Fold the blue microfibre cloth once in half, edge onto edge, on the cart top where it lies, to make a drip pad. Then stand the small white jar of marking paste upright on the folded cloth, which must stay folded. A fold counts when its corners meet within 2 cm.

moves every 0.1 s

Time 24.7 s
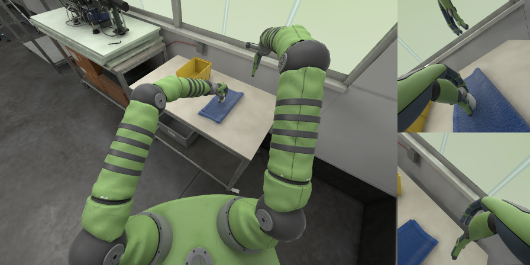C555 R586632459500600500535500594064t515501645i523580643m506580644e567551342 L540670440518596523442529424034t515481647i523433644m506432644e464580340

L499513499
L500510500
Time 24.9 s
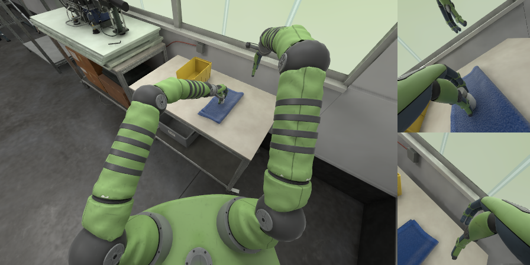C555 R586632459500600500535500594064t515501645i523580643m506580644e567551342 L540673440518596523442529424034t515481647i523433644m506432644e465581340

hold
Lt503482500i499512497
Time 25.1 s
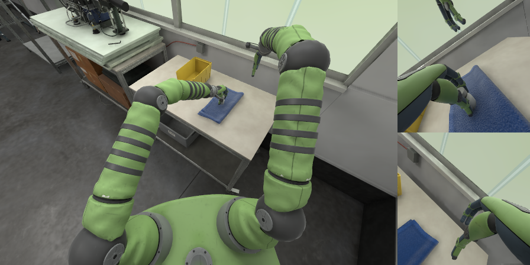C555 R586632459500600500535500594064t515501645i523580643m506580644e567551342 L540674440518596523442529424034t515481647i523433644m506432644e465583341

hold
hold
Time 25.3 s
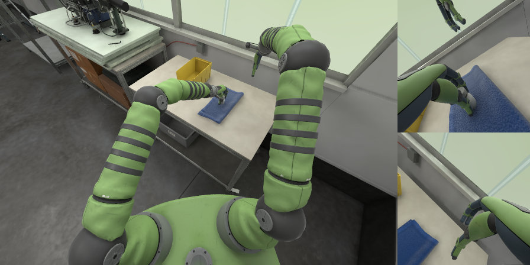C555 R586632459500600500535500594064t515501645i523580643m506580644e567551342 L540674440518596523442529424033t516481647i523433644m506432644e465583341

Lt501491500i499506498m500503499
L499498498t499500500i499500500m500500501
L499497498t499501500i500499500m500499500
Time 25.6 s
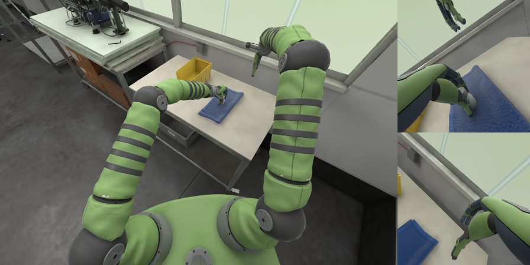C555 R586632459500600500535500594064t515501645i523580643m506580644e567551342 L540674440518596523442529424035t516482647i523432644m506432644e465582341

L499496499t499501500i500499499m500498499
L499489499t500501500i500498499m500498499
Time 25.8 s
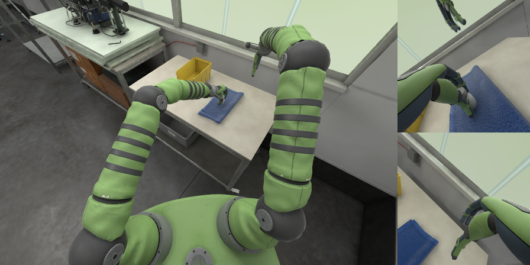C555 R586632459500600500535500594064t515501645i523580643m506580644e567551342 L540673440518596523442529424038t515483647i523431644m506431644e465582340

L499479499t500502500i500497500m500497500
L499465498t500510499i500492500m500492500
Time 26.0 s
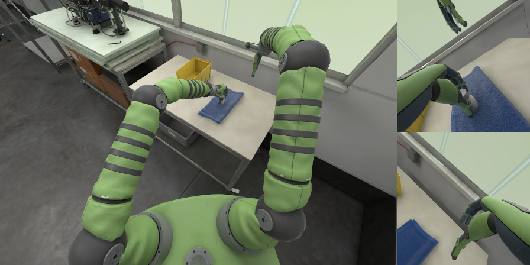C555 R586632459500600500535500594064t515501645i523580643m506580644e567551342 L540671440518596523442529424040t515484647i523429643m506429644e465580340

L498455497t500514498i500490500m500490500
L496445494i500493500m500493500
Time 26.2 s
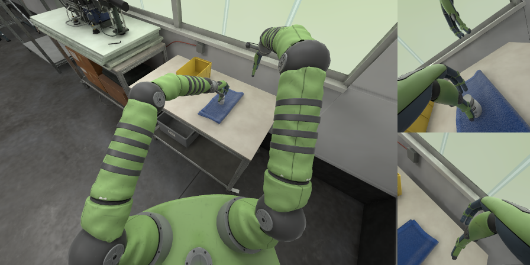C555 R586632459500600500535500594064t515501645i523580643m506580644e567551342 L540663440518596523442529424055t515492646i523423643m506422644e464576338

L493441490t500506499
L487441482t500503500
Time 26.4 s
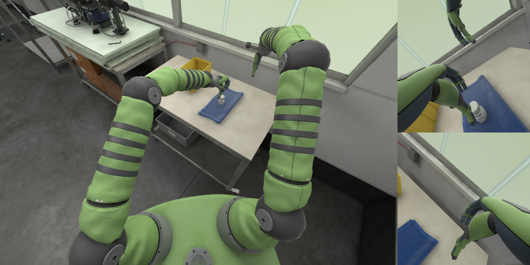C555 R586632459500600500535500594064t515501645i523580643m506580644e567551342 L539653439518596523442529424062t515497645i523420643m506420644e462570335

L481445474
L474453465t500501500
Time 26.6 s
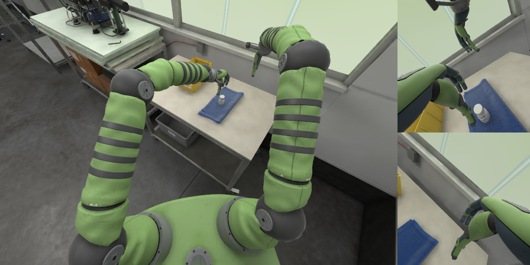C555 R586632459500600500535500594064t515501645i523580643m506580644e567551342 L536643435518596523442530424064t515499645i523420644m506420644e459561331

L470462459
L468472457
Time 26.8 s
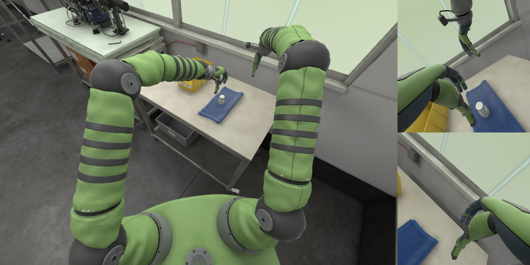C555 R586632459500600500535500594064t515501645i523580643m506580644e567551342 L531636428518595524442530424064t515499645i523420644m506420644e454552325

L469479459
L474487466
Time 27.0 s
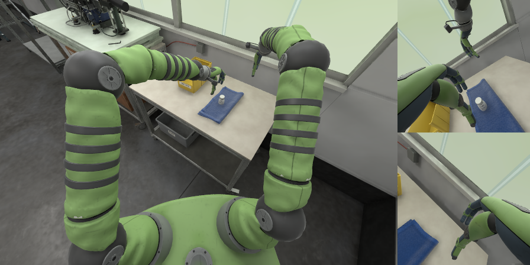C555 R586632459500600500535500594064t515501645i523580643m506580644e567551342 L526632421518595524442530424064t515499645i523420644m506420644e449545320

L480491474
L489496484
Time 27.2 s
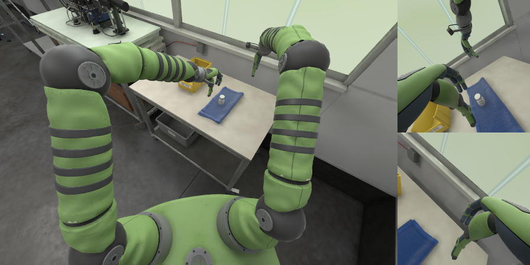C555 R586632459500600500535500594064t515501645i523580643m506580644e567551343 L522630416518595524442530424064t515499645i523420644m506420644e446541316

hold
hold
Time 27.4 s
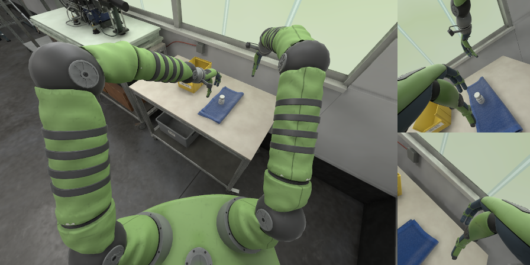C555 R586632459500600500535500594064t515501645i523580643m506580644e567551343 L520630414518595524442530424064t515499645i523420644m506420644e445540315

L499499499
hold
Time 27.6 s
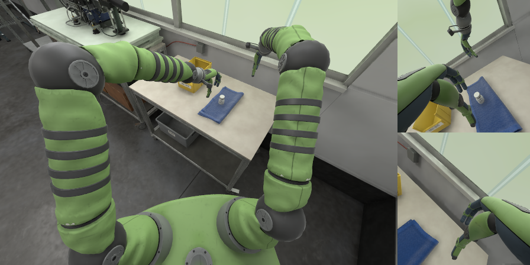C555 R586632459500600500535500594064t515501645i523580643m506580644e567551342 L520630414518596523442529424064t515499645i523420644m506420644e445540315

hold
hold
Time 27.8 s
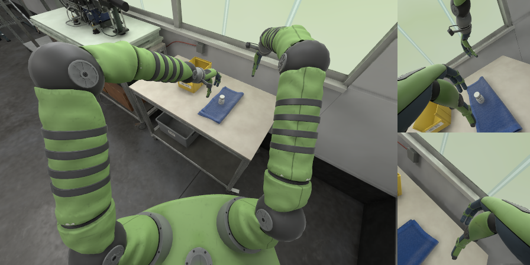C555 R586632459500600500535500594064t515501645i523580643m506580644e567551342 L520630414518596523442529424064t515499645i523420644m506420644e445540315

hold
hold
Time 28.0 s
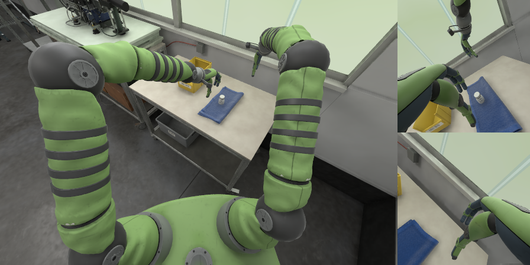C555 R586632459500600500535500594064t515501645i523580643m506580644e567551342 L520630414518596523442529424064t515499645i523420644m506420644e445540315

hold
hold
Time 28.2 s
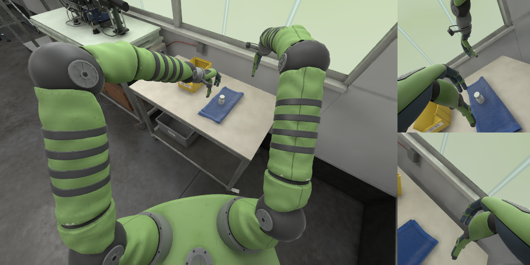C555 R586632459500600500535500594064t515501645i523580643m506580644e567551342 L520630414518596523442529424064t515499645i523420644m506420644e445540315

done
